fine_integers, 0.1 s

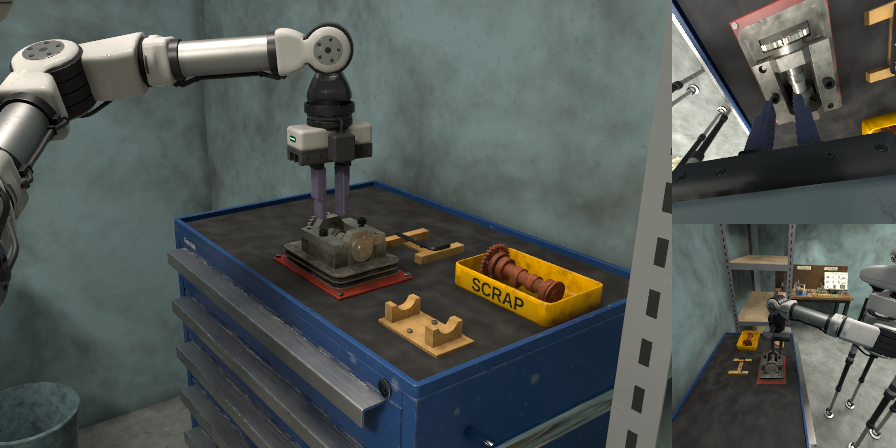R 740 -100 1063, 0 0 -100, 87 -49 0, 22. Base. Camera -35 -618 1357, 79 52 -32, 55 -84 -1
74013,-10022,106325,27057,15888,-15,2183,0,0,0

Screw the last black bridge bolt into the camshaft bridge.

74893,-10332,106287,22403,21955,-66,2183,4,11,0
